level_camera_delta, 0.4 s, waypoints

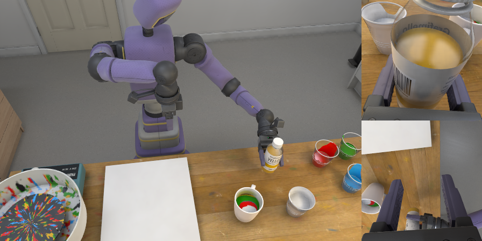R -45 627 574, 0 100 0, -13 0 99, 44. L 293 789 525, -3 17 -98, -100 0 3, 50. Camera 882, -1 74 67, 100 1 0

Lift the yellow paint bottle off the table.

R499499500500500501500 L487499502500500501491
